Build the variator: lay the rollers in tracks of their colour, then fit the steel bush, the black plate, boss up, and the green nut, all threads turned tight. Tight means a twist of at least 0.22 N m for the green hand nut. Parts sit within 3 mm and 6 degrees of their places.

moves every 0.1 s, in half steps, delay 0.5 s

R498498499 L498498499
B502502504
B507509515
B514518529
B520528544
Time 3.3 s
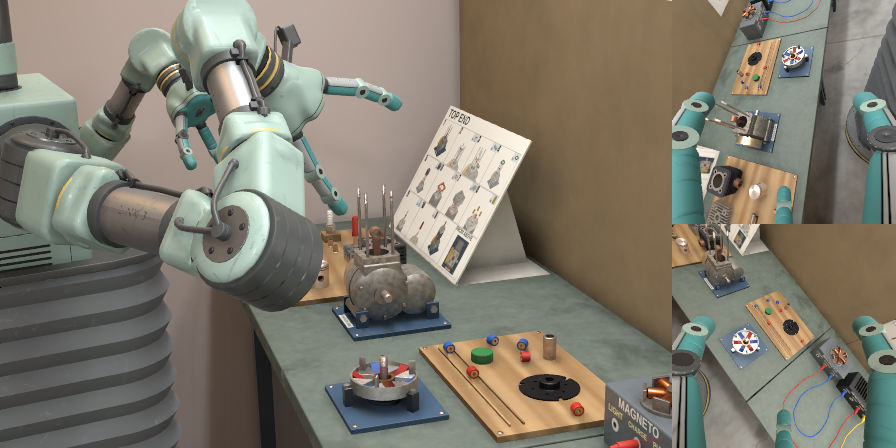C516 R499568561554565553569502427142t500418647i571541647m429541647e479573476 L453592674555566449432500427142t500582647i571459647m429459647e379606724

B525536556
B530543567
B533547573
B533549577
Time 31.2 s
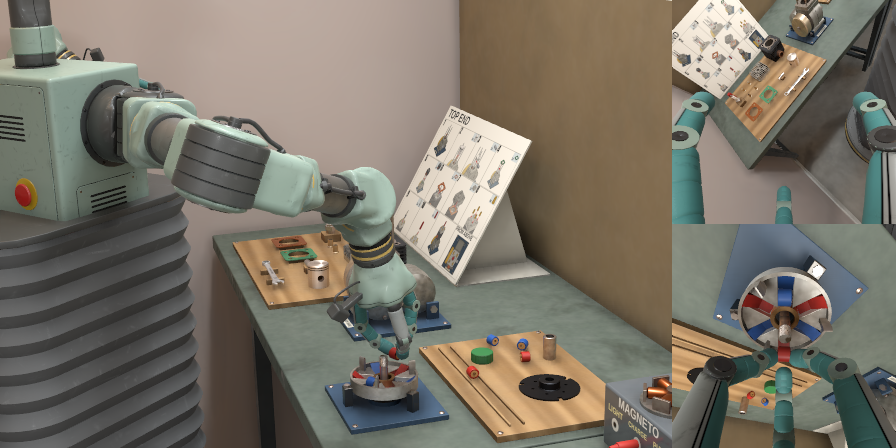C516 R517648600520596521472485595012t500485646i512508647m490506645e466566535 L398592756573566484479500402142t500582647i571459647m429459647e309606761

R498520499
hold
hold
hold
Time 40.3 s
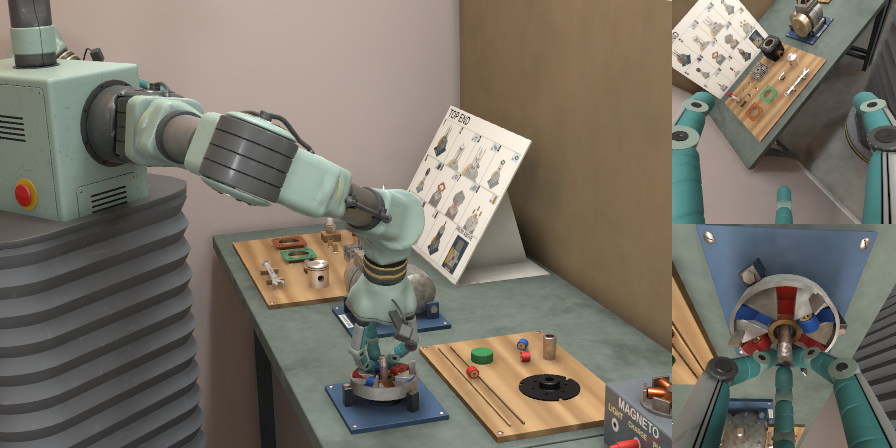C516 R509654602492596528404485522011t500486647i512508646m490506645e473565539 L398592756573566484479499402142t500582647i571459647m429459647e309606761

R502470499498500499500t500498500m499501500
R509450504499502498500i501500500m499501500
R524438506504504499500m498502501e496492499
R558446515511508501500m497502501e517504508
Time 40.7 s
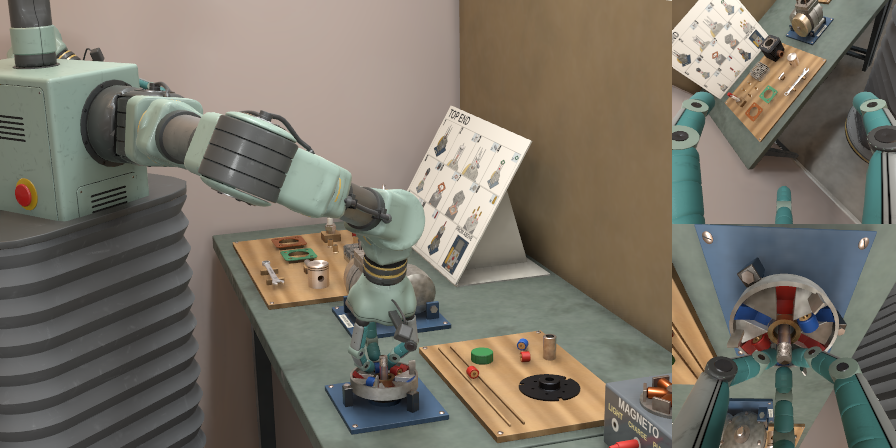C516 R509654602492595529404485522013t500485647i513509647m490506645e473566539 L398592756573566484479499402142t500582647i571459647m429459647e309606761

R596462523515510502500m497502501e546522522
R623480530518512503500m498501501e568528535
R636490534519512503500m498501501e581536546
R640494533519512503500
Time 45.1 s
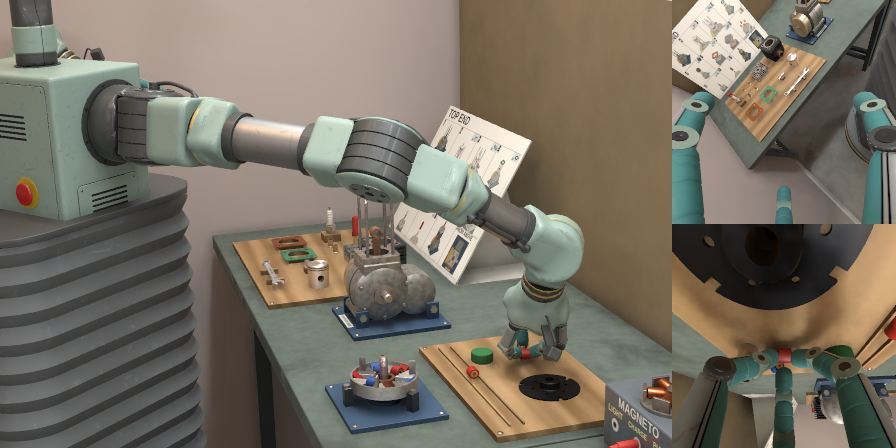C516 R566660623494583555410472532012t500486646i513509645m489506645e511575573 L399592756573566484479500402142t500582647i571459647m429459647e309606761

R375438446481438483500
R363462443481436485500
R359482442482434488500
R355494441483432492500e431478447
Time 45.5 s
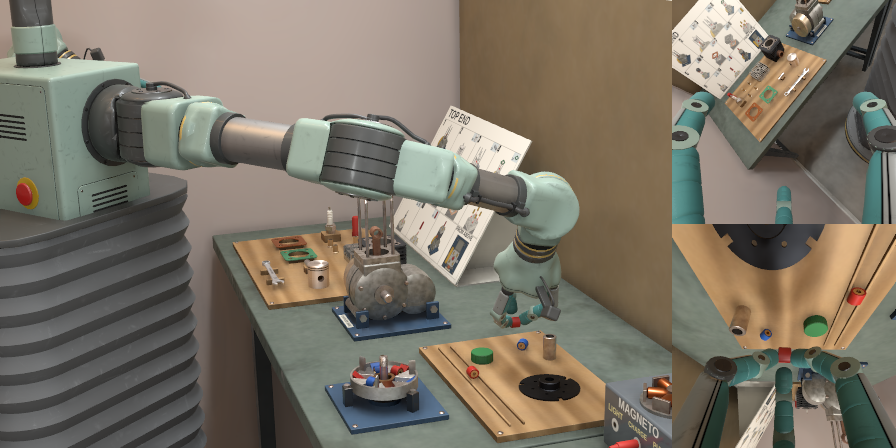C516 R560645621491586551405477521012t500486646i513508646m489506645e504573564 L399592756573566484479500402142t500582647i571459647m429459647e309606761

R355508443484430494500e435478454
R358522444485430498500e436478458
R369540449487430499500e450478468
R388560455488430503500e473482485
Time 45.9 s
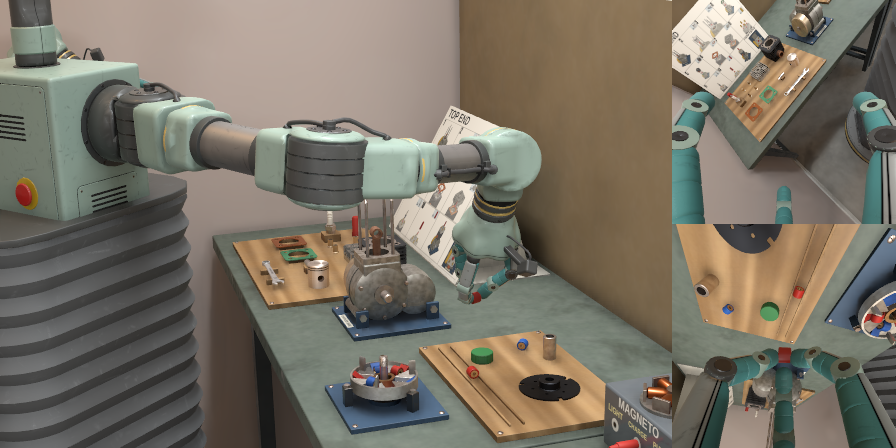C516 R543633613486591538401488492012t500486646i513508646m489506645e493572552 L398592756573566484479500402142t500582647i571459647m429459647e309606761

R414570468490440503500e493490496
R445570480493456504500
R470554490
R486532494499488502500
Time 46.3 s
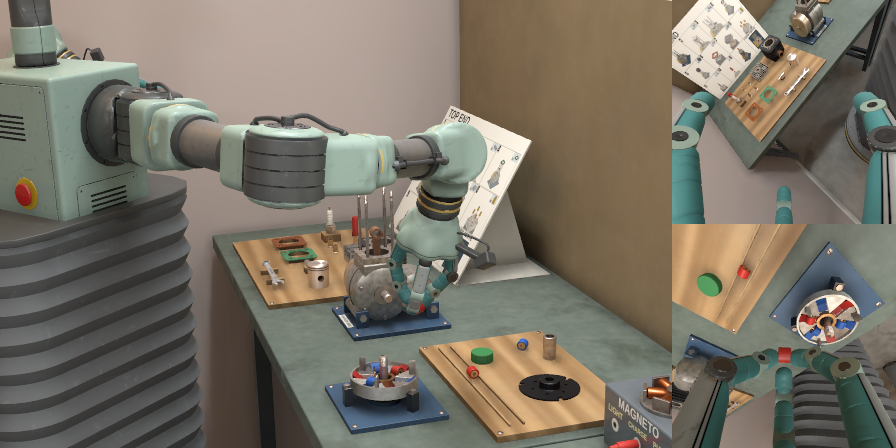C516 R521634604479595523410490458012t500486646i513508646m489506645e482568543 L398592756573566484479500402142t500582647i571459647m429459647e309606761

hold
hold
hold
hold
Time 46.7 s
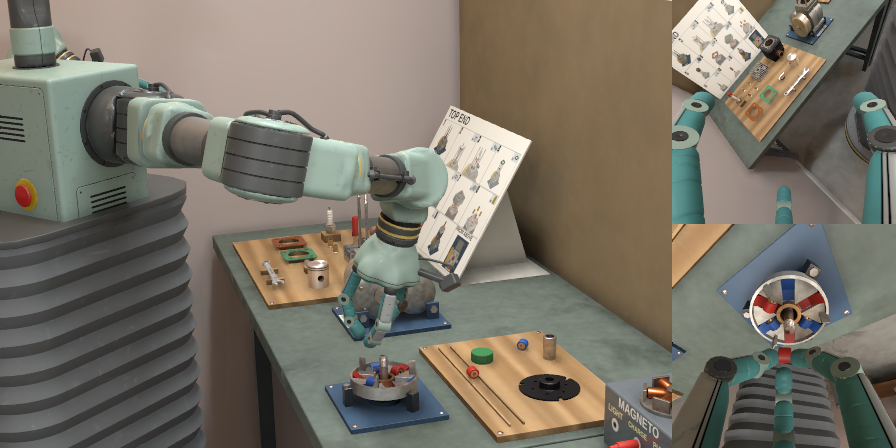C516 R506644598472596509429486431012t500486646i513508646m489506645e478566541 L398592756573566484479499402142t500582647i571459647m429459647e309606761

hold
R498506501499500498500
R498516501499498498500
R498524499t500503499i499497499
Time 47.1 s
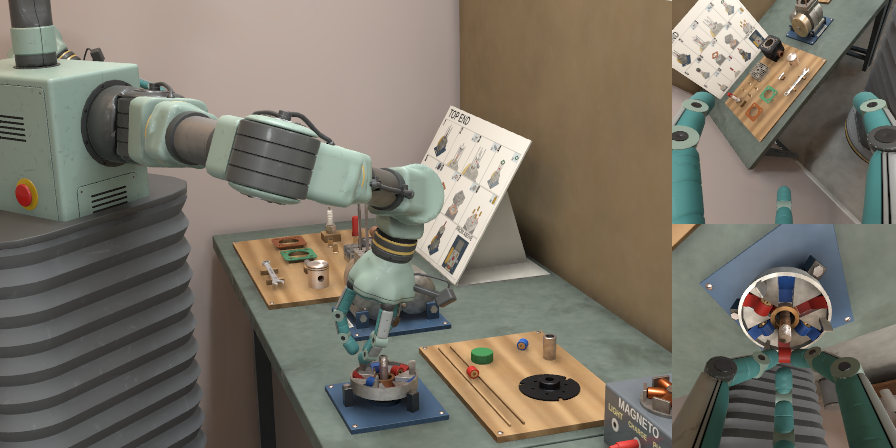C516 R504648597471595507433485428012t500486646i513508646m489506645e480567542 L398592756573566484479500402142t500582647i571459647m429459647e309606761

R499526498
R499522498500498500500
R500518500
hold
R498504499
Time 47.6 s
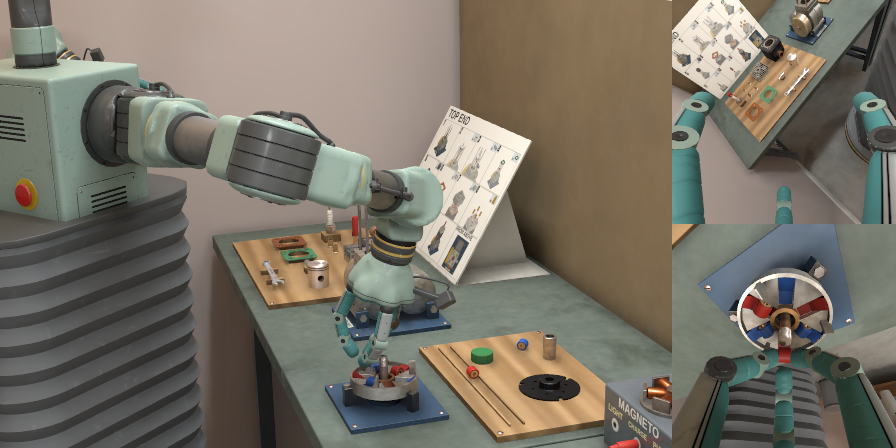C516 R504650597471596507433485427012t500486646i513508646m489506645e480567542 L398592756573566484479499402142t500582647i571459647m429459647e309606761

R498500499
hold
hold
hold
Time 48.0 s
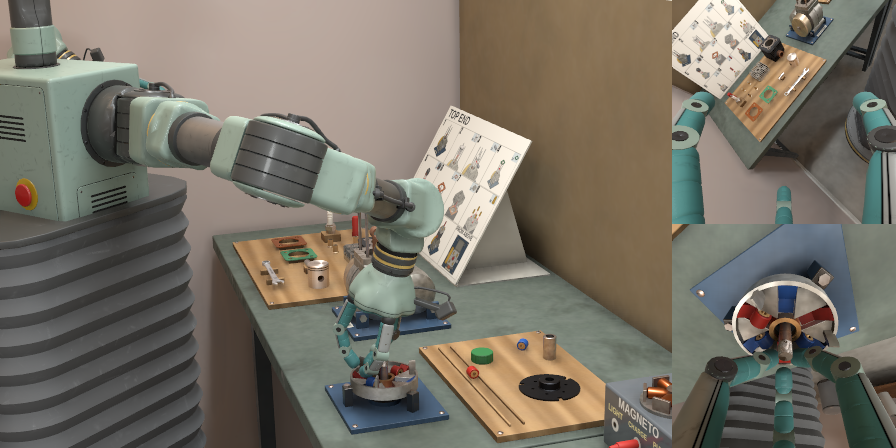C516 R504654597471596507434485427012t500486646i513508646m489506645e481568543 L398592756573566484479500402142t500582647i571459647m429459647e309606761

Rt500502499i499498500
R498498499501500502500t500501500i500499500
R498498499501500504500t500499500i501500500m499500500
R498496499t500498500i502501500m498501500
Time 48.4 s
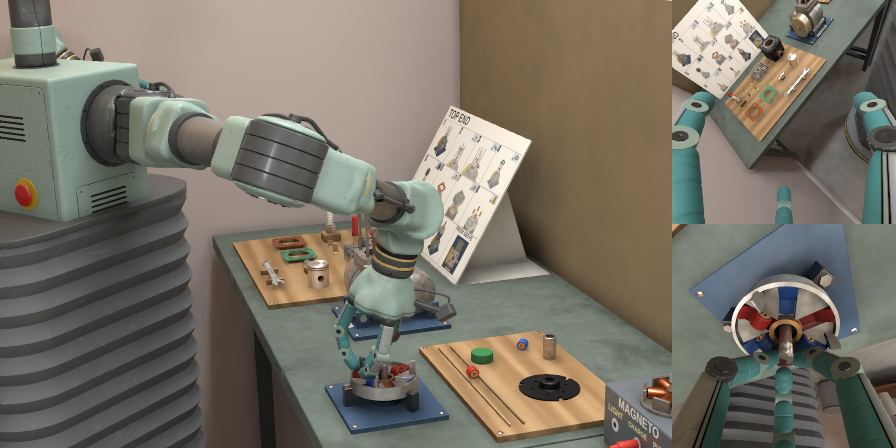C516 R504654597471596506434485427012t500486646i513508646m489506645e482568543 L398592756573566484479500402142t500582647i571459647m429459647e309606761

R498484499502500499500t500498500i502501500
R500468500501500496500i502501500e485498490
R501440502500498494500e480492489
R508420508499492490500t500498500i501500500m498502501
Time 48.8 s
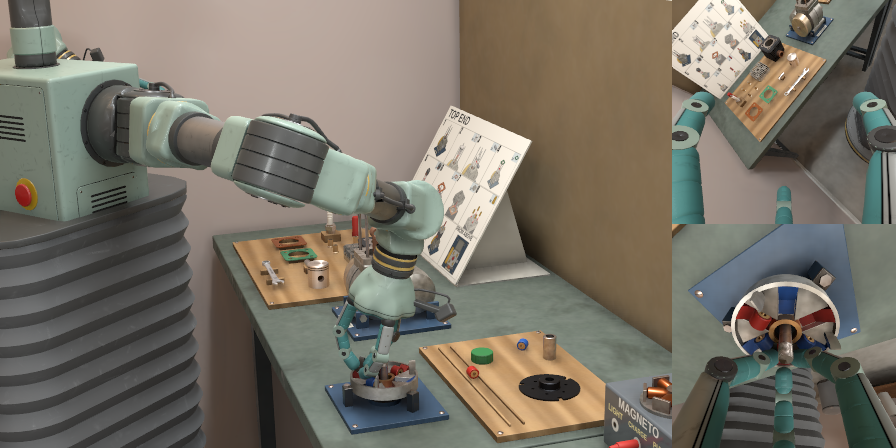C516 R504654597471595506434485427012t500486646i513508646m489506645e482568543 L398592756573566484479499402142t500582647i571459647m429459647e309606761

R537426529495476476500i501500501m497502502
R568448551493460460500t500498500
R597472572488450451500m498501501
R613486585488448449500m498501500
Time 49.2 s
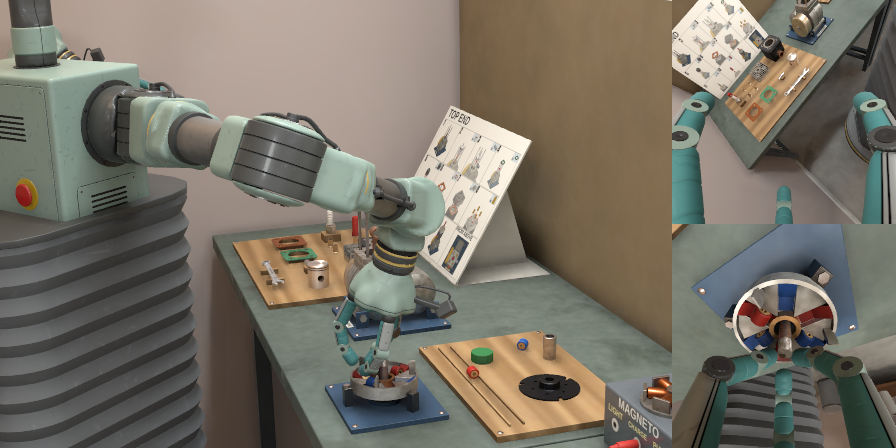C516 R504652597471595507434485427016t500484646i515509646m488507645e481567543 L399592756573566484479499402142t500582647i571459647m429459647e309606761

R621492591485450454500
R624494592484452457500
R624498592480452458500
R623502590478452458500
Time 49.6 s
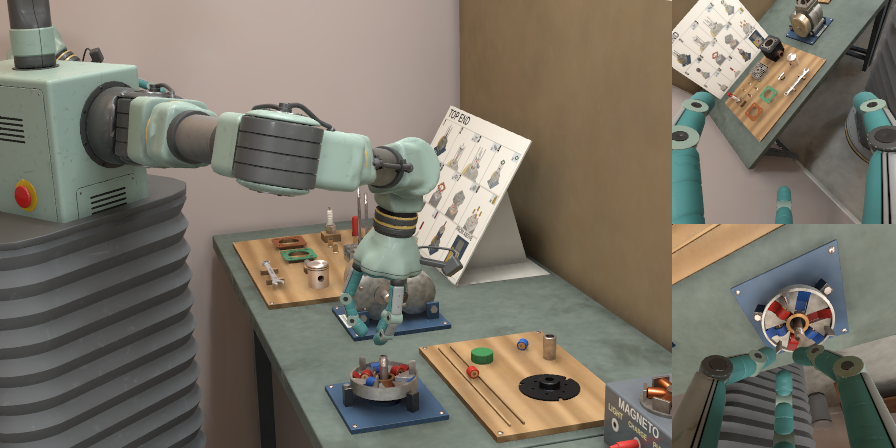C516 R511642601483599502442492419020t500482646i516510646m485509646e481565543 L398592756573566484479500402142t500582647i571459647m429459647e309606761

R623510590474454460500
R620518587470454461500
R608534580466454460500e568548610
R592546570466456460500e556542603
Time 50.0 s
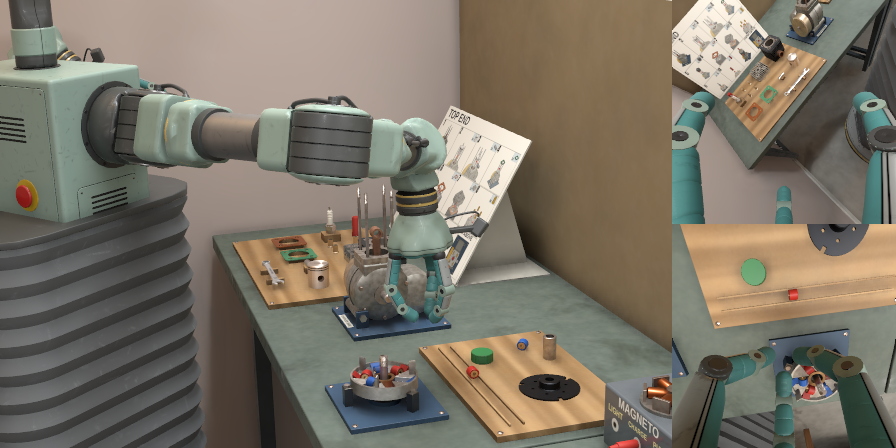C516 R531641615508599493465496407021t500481646i516510647m484509646e496566555 L399592756573566484479500402142t500582647i571459647m429459647e309606761

R566552550470464467500e540534584
R542550532479474477500
R521534515
R507518504
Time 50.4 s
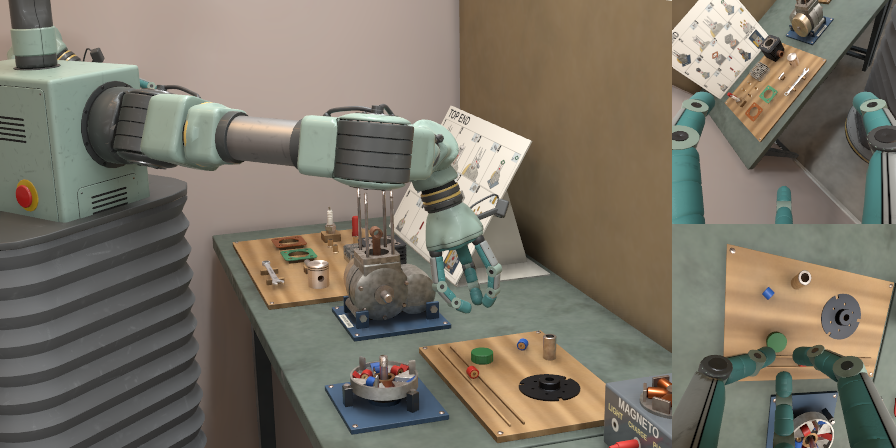C516 R551643628532593484487488402022t500481646i516510647m484509646e509571570 L398592756573566484479500402142t500582647i571459647m429459647e309606761

hold
hold
hold
R505510496t500498500i502501500m499501500
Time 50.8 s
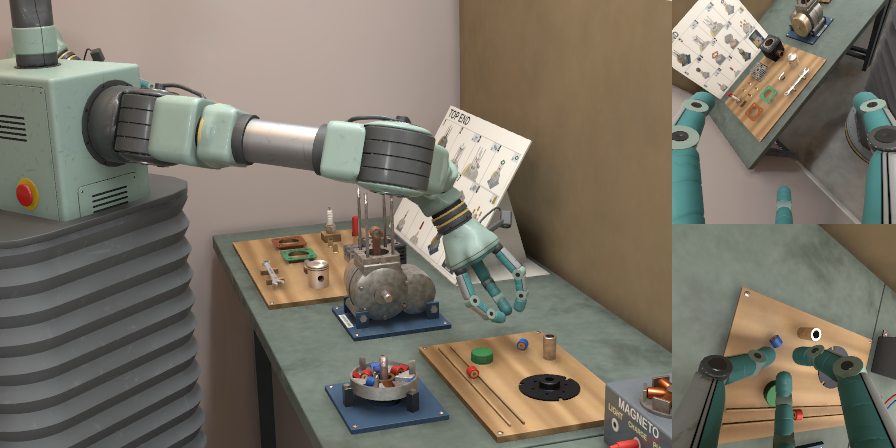C516 R562651636550584478502473404022t500481647i516510647m484509646e516577584 L399592756573566484479499402142t500582647i571459647m429459647e309606761

R514524492
R521536488
R525540487499502498500i501500500
R521536488
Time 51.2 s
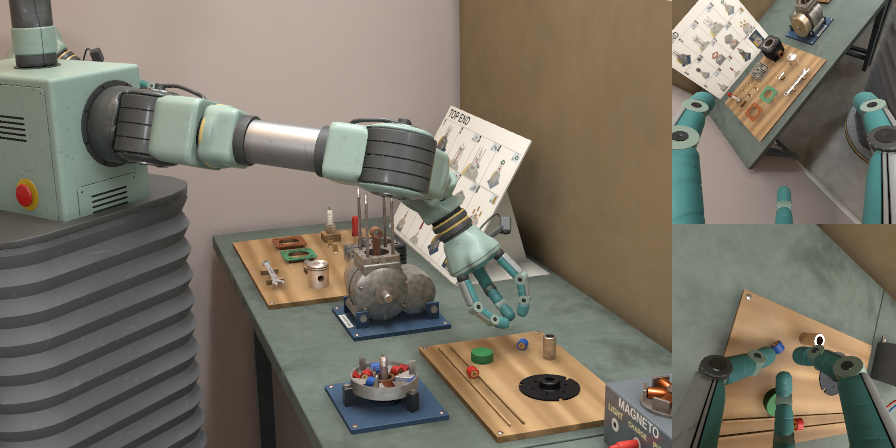C516 R563652636551583478503472404022t500481646i516510647m484509646e517578585 L398592756573566484479500402142t500582647i571459647m429459647e309606761

R516528489
R509516493500500500500
hold
hold
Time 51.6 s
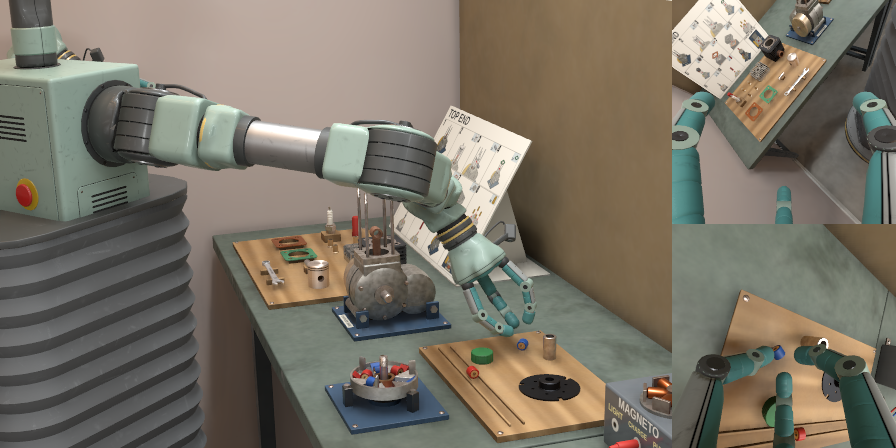C516 R565656636551583478503472404025t500479647i518511647m483510646e517579586 L398592756573566484479500402142t500582647i571459647m429459647e309606761

hold
hold
Rt500505500i496498500m503498500
hold
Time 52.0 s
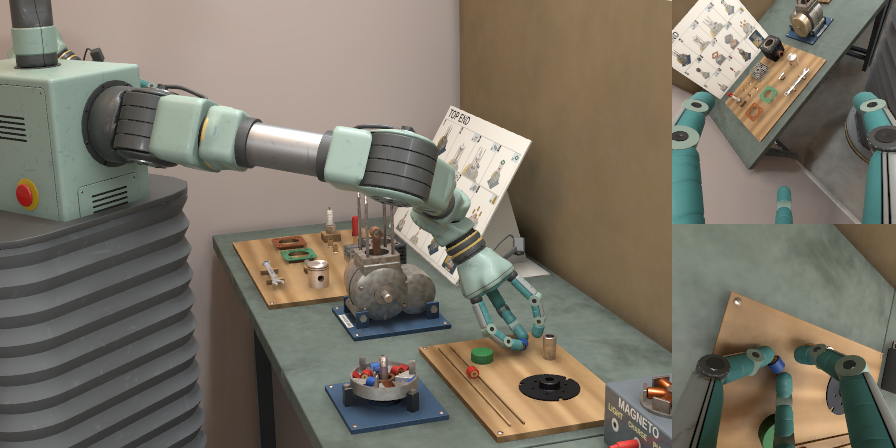C516 R568661634552583477503472404025t500479647i518510647m483510646e517581587 L399592756573566484479499402142t500582647i571459647m429459647e309606761

Rt500505500i496497500m503498500
Rt500503500i496498500m504498500
Rt500503499i496498498m503498499
Rt500503499i496498498m504498499
R498488499t500504498i496498498m504497498
R495468497
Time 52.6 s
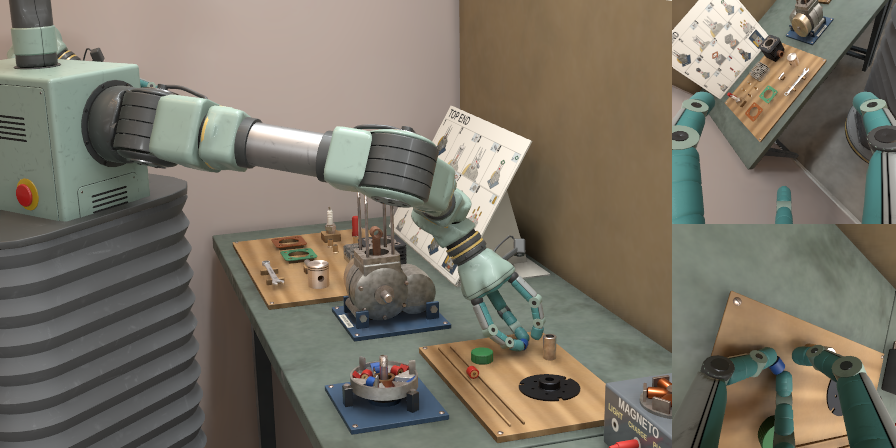C516 R568661634551583477503472404018t500483647i515509647m485509646e517581587 L398592756573566484479500402142t500582647i571459647m429459647e309606761

R486442487501498504500t500503499
R470414475502498508500
R450402454503496512500
R426408436504494513500m502496498
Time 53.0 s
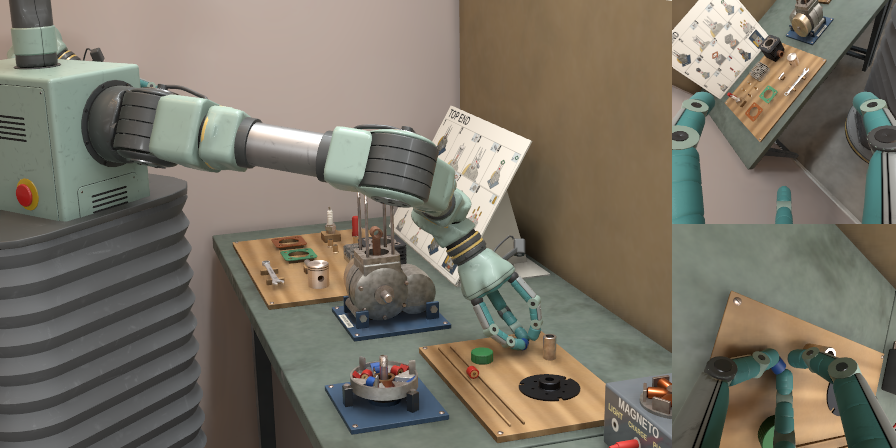C516 R568661634551583477503472404012t500485646i511506645m487508646e517581587 L398592756573566484479499402142t500582647i571459647m429459647e309606761

R407426420506494515500
R396450411506494515500
R389470407505494517500
R386484403505494517500
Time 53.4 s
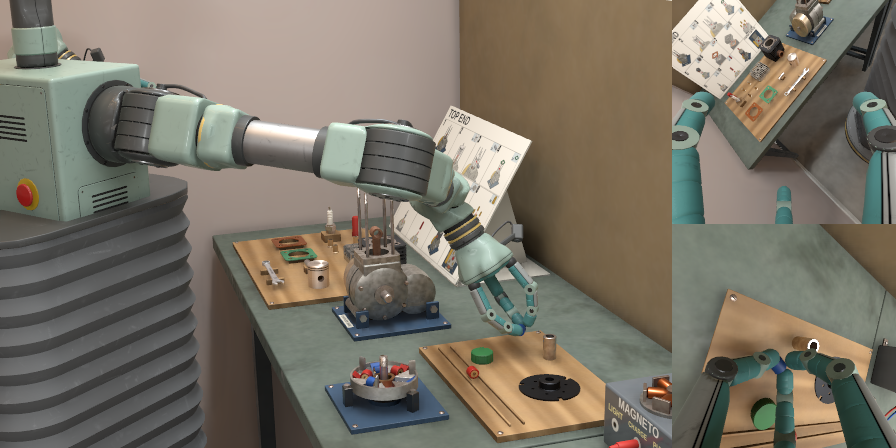C516 R566653632550584478504473404010t500486646i509505645m487508646e516578584 L399592756573566484479499402142t500582647i571459647m429459647e309606761

R384494404505494517500
R383502402507494517500e397462406
R386510405507494517500e392468412
R393520408507494517500e393474424
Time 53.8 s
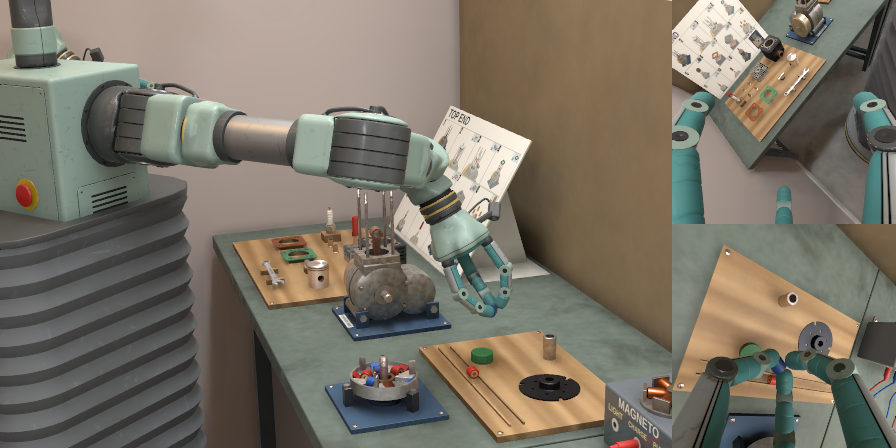C516 R552642620544588483509476403010t500486646i509505644m487508646e508571568 L398592756573566484479500402142t500582647i571459647m429459647e309606761

R410530424507494517500e408484439
R434538444506494513500e437490462
R457534466505496509500e465496481
Re485500492
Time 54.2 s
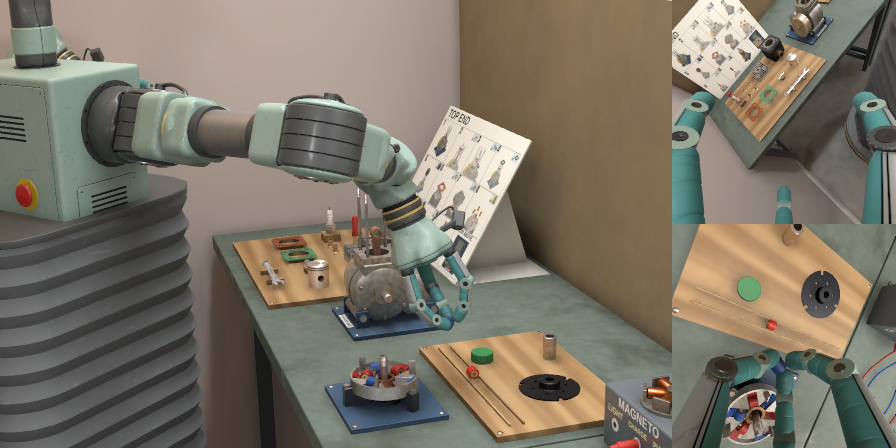C516 R534641606537592486515480403010t500486646i509505644m487508646e494564553 L398592756573566484479499402142t500582647i571459647m429459647e309606761

hold
hold
hold
hold
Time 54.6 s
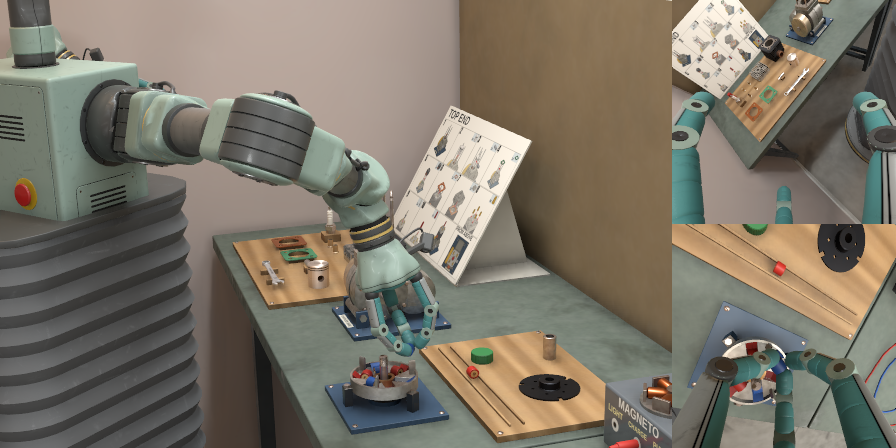C516 R521646594530595491519484403010t500486646i509505644m487508646e478561542 L398592756573566484479500402142t500582647i571459647m429459647e309606761

R498508499500498500500
R498516499500496500500
R498524499
R498526499
R498524499
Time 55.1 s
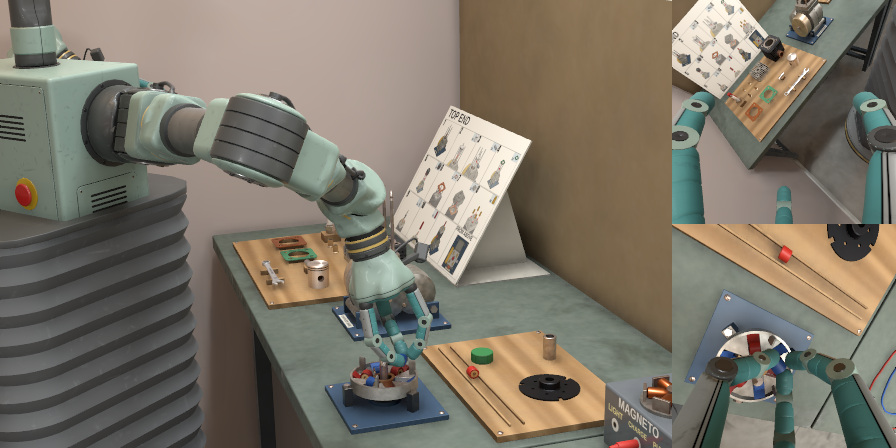C516 R519649593528596492520485403010t500486646i509505644m487508646e476561541 L398592756573566484479499402142t500582647i571459647m429459647e309606761

R498520499
hold
R498506501
hold
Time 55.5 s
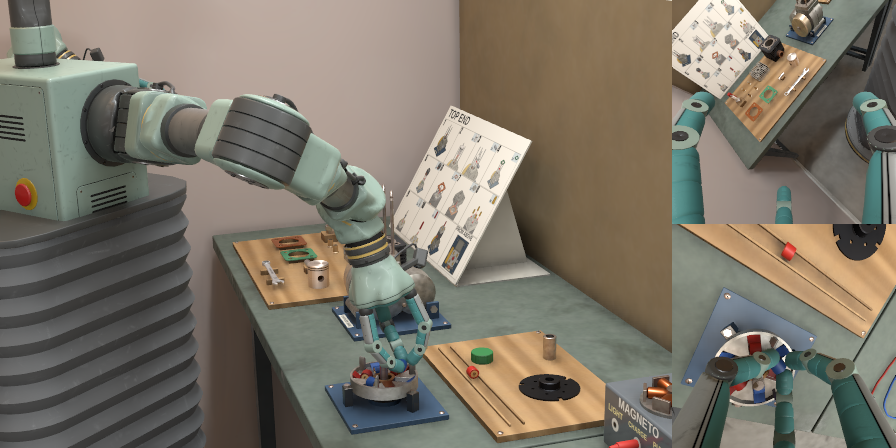C516 R519651593528596492522485404010t500486646i509505644m487508646e477561541 L398592756573566484479500402142t500582647i571459647m429459647e309606761

hold
hold
hold
hold
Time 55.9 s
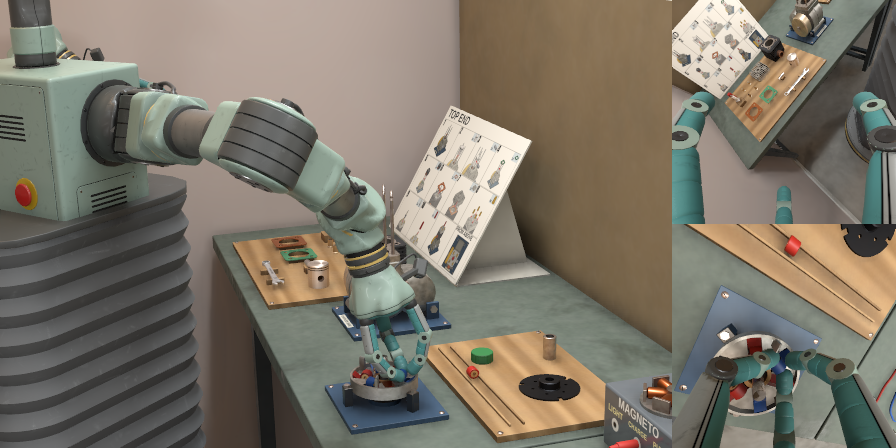C516 R519654593528596492522485404010t500486646i509505644m487508646e478562542 L398592756573566484479499402142t500582647i571459647m429459647e309606761

hold
R499500498
hold
hold
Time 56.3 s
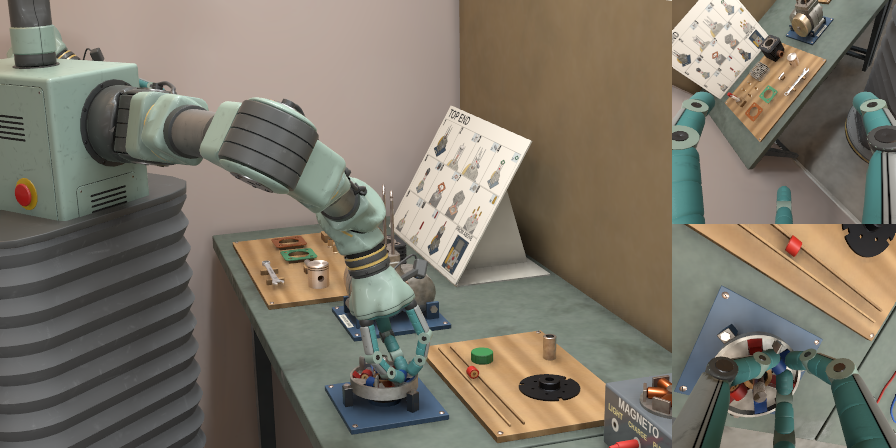C516 R519655593528596492522485404010t500486646i509505644m487508646e479563542 L398592756573566484479500402142t500582647i571459647m429459647e309606761

hold
Rt500501499m501498499
R499500498499500498500t500499500m501500500
R499500498499500496500t500498500i501501500m499501500
R498496499t500497500i503502500m498501500
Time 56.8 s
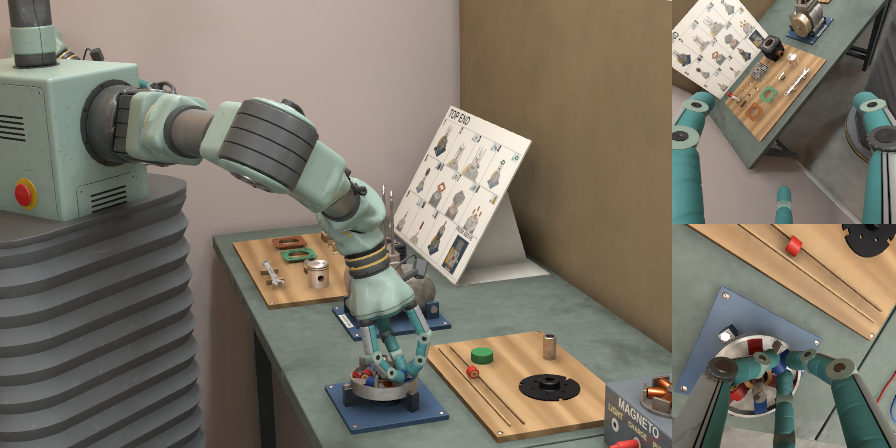C516 R519655593528596492522485404010t500487646i509505644m487508646e479563542 L398592756573566484479499402142t500582647i571459647m429459647e309606761

R498482499500500500500
R501466502501498502500i502501500
R515446510501484498500t500498501i502501501e483484492
R534436524503468489500i503501501e484486494
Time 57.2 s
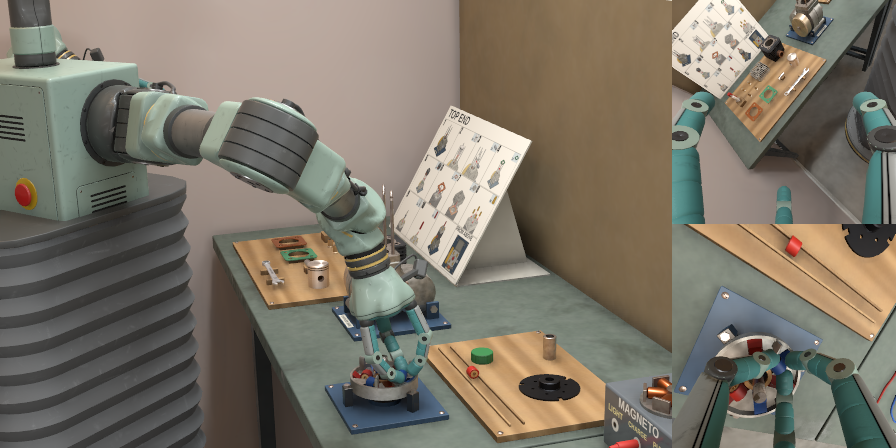C516 R519655593529595492522485404011t500486646i509505644m487509646e479563542 L398592756573566484479499402142t500582647i571459647m429459647e309606761

R562446545502452479500i503502502e502496501
R586466563503442472500i503502501e527506515
R597498570500438469500e549520528
R591526566497440468500i502501501
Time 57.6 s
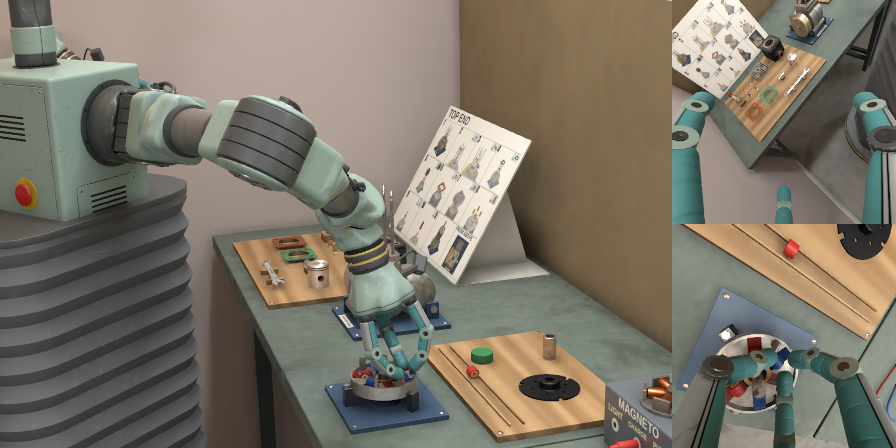C516 R519652593529595492523485404016t500483646i511507644m485510646e478562542 L399592756573566484479499402142t500582647i571459647m429459647e309606761

R565542548497454474500
R539546528498468480500
R516532514m499500501
R504518505
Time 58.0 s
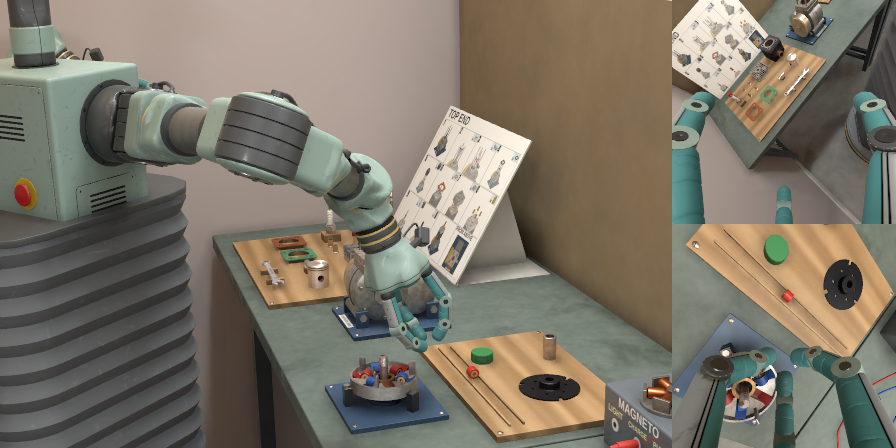C516 R529645600539592502543483412019t500482647i514509646m485510646e477560541 L398592756573566484479500402142t500582647i571459647m429459647e309606761

hold
hold
hold
hold
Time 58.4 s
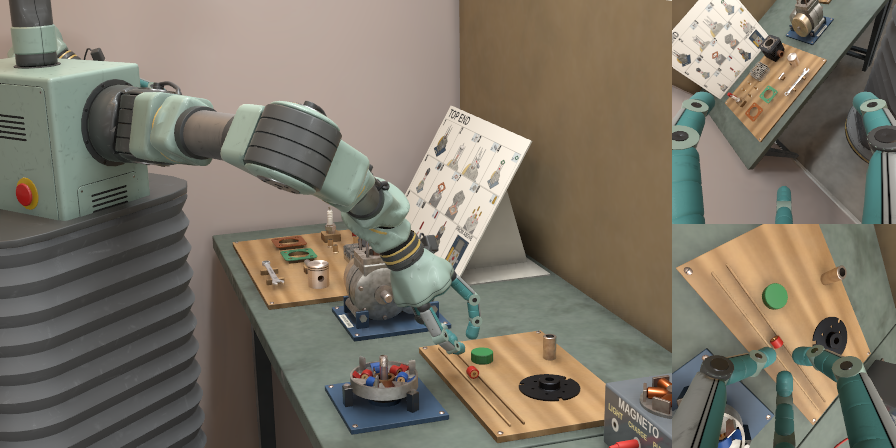C516 R540651608550586511561475425020t500482647i516509647m485510646e485564546 L399592756573566484479499402142t500582647i571459647m429459647e309606761

R506510500500498500500t500497500i502501500m499500500
R515522502500496500500
R522534504
R525538508500496500500
R521536507
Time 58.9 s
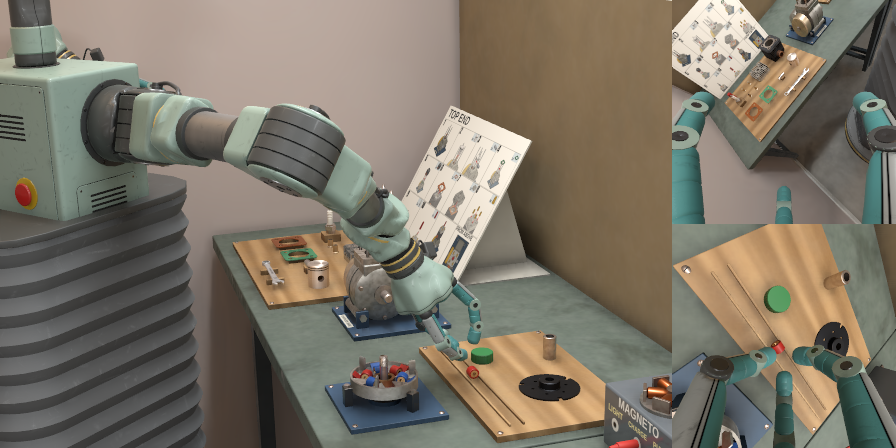C516 R540652609551585512562474426021t500482647i516509647m484510647e486565547 L398592756573566484479499402142t500582647i571459647m429459647e309606761

R518528503
R509516502
hold
hold
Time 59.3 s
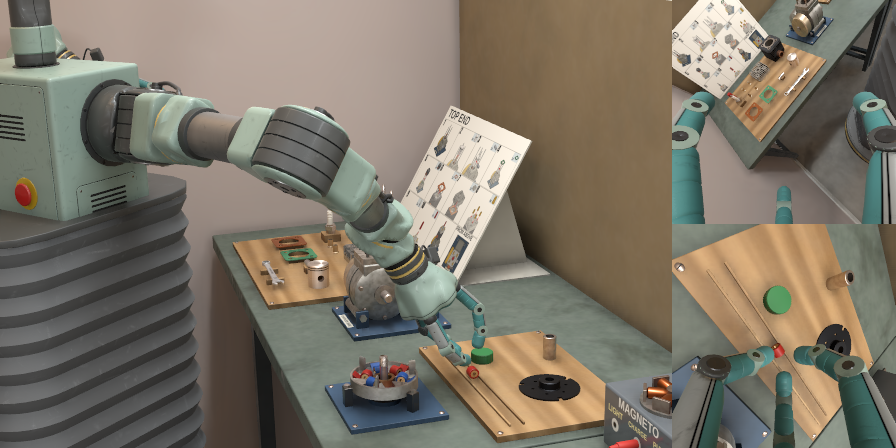C516 R542655609551585513563474427024t500479647i517510647m483510647e488566548 L398592756573566484479500402142t500582647i571459647m429459647e309606761

hold
Rt500505500i496497500m505498500
Ri495497500m505497500
Rt500505500
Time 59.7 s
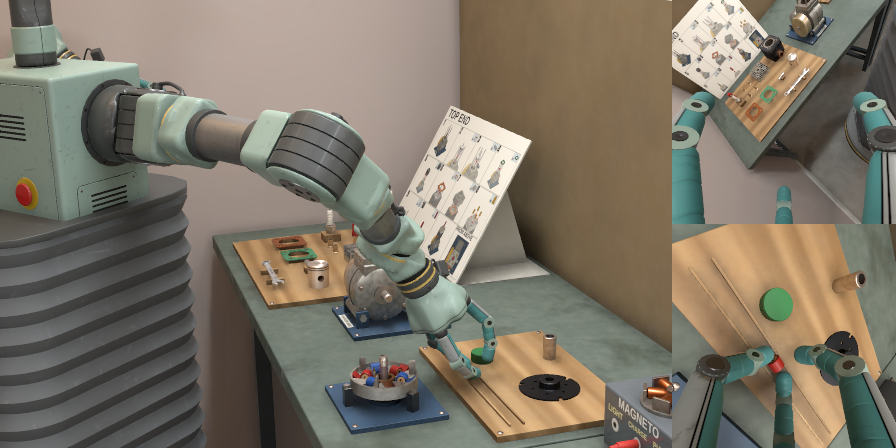C516 R545661610550585513564474427025t500479647i518510647m483510647e492568551 L399592756573566484479499402142t500582647i571459647m429459647e309606761

Rt500502499i496498498m504498498
R498494499t500504498i495497497m505497497
R498478499501502502500m505497497
R495454495503508503500t500504499i497498499
R489422491507524510500m503496499e468484476
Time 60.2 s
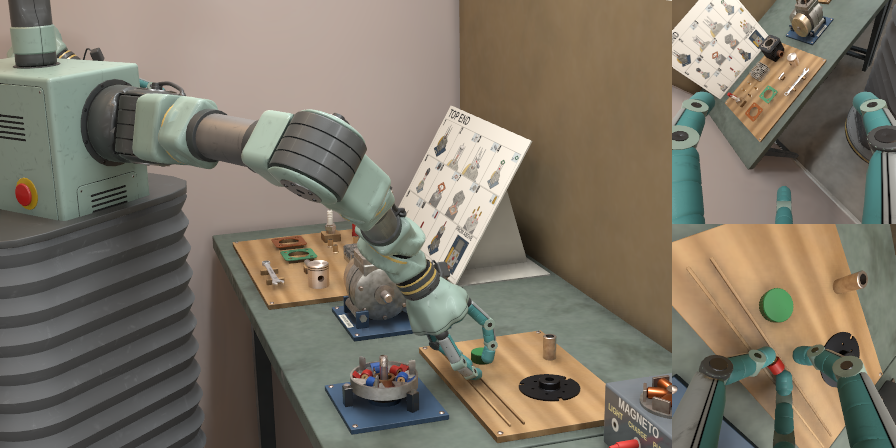C516 R545661610550585513564474427019t500483647i515509647m485509647e492568551 L398592756573566484479500402142t500582647i571459647m429459647e309606761

R479398485511542518500
R462390475513564525500
R444398464514580529500
R429422454513592530500
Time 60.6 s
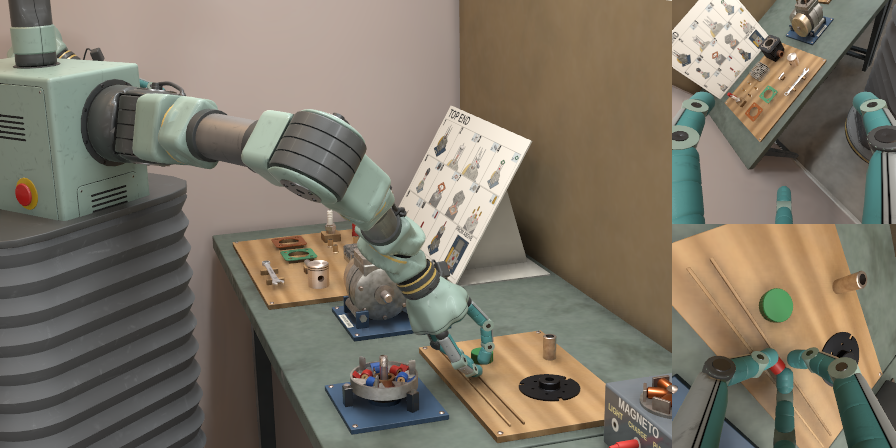C516 R545660610550585513564474427011t500485646i510506645m489508646e492568551 L398592756573566484479499402142t500582647i571459647m429459647e309606761

R421448447510596528500e472492483
R418472444507600525500e477498486
R415488443504602522500e479502485
R417504442501602518500e485504490
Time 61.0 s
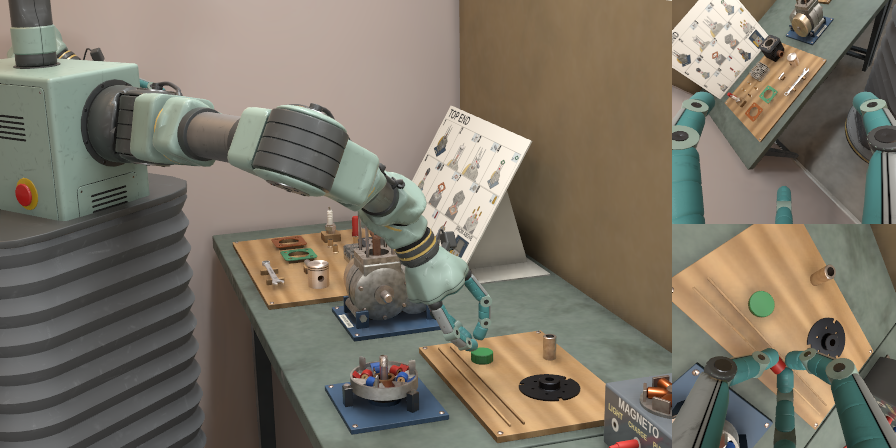C516 R543648608546588509551482416010t500485647i509505645m489508647e487565547 L398592756573566484479500402142t500582647i571459647m429459647e309606761

R420516446496602514500m502495498e495508495
R430532451493600510500
R441544460490594507500 L498498499
R459550472491574505500
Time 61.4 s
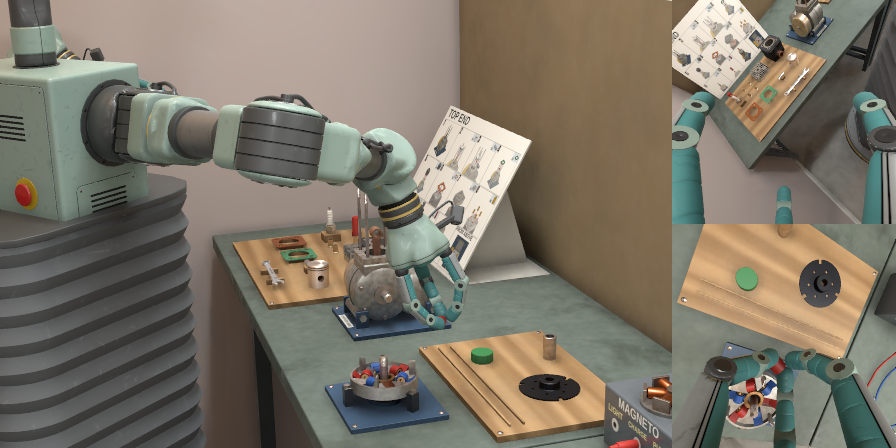C516 R532638600532594495506492400010t500485647i509505645m489508647e481563543 L398592756573566484479500402142t500582647i571459647m429459647e309606761

R476548482492552502500
R487534491494528502500
hold
hold
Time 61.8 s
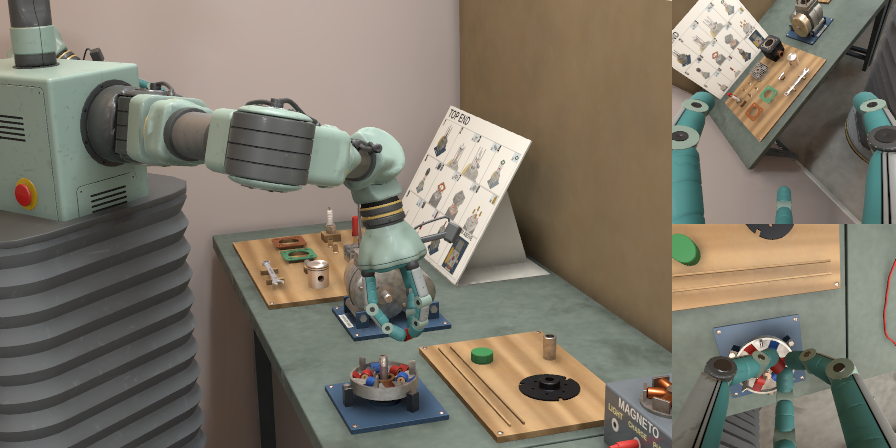C516 R519640592517597481454491412010t500485647i509505645m489508647e479564542 L398592756573566484479500402142t500582647i571459647m429459647e309606761

R498500499499502498500
hold
hold
R498498499500500500500
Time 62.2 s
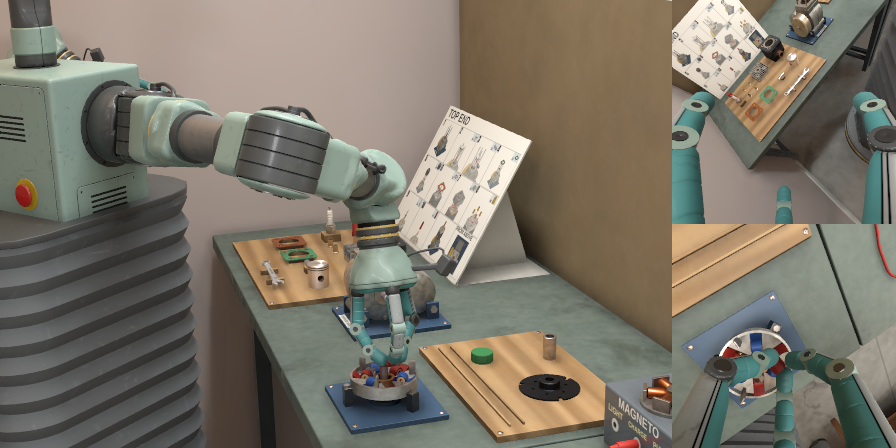C516 R514648588507596472428486432010t500485647i509505645m488507647e483566544 L398592756573566484479499402142t500582647i571459647m429459647e309606761

hold
R498506499
R496516499500502500500
R496524499
